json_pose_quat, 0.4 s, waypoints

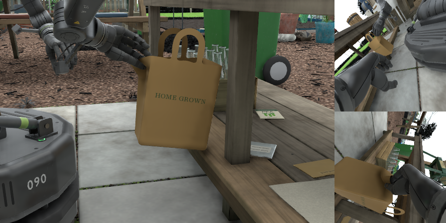R 321 -299 399, 58 -64 -50, 74 67 0, 0, tips 21 44 124, 16 55 126, 5 42 123, -12 47 122, -28 49 109. L 428 118 330, -12 -32 -94, 32 89 -34, 44, tips 15 -17 124, 21 -76 125, 4 -76 125, -12 -77 122, -28 -78 109. Camera -448 -853 550, 81 51 -28, 53 -85 -1
{"right": {"position": [0.321, -0.299, 0.399], "rotation": [0.457, 0.353, 0.791, -0.203], "gripper": 0.000, "thumb": [0.021, 0.044, 0.124], "index": [0.016, 0.055, 0.126], "middle": [0.005, 0.042, 0.123], "ring": [-0.012, 0.047, 0.122], "little": [-0.028, 0.049, 0.109]}, "left": {"position": [0.428, 0.118, 0.330], "rotation": [0.030, -0.169, -0.971, 0.168], "gripper": 0.044, "thumb": [0.015, -0.017, 0.124], "index": [0.021, -0.076, 0.125], "middle": [0.004, -0.076, 0.125], "ring": [-0.012, -0.077, 0.122], "little": [-0.028, -0.078, 0.109]}}

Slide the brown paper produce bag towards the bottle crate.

{"right": {"position": [0.335, -0.282, 0.426], "rotation": [0.524, 0.328, 0.751, -0.230], "thumb": [0.018, 0.063, 0.115], "index": [0.019, 0.036, 0.120], "middle": [0.005, 0.041, 0.122], "ring": [-0.012, 0.048, 0.122], "little": [-0.028, 0.050, 0.109]}, "left": {"position": [0.428, 0.117, 0.330], "index": [0.021, -0.076, 0.126]}}
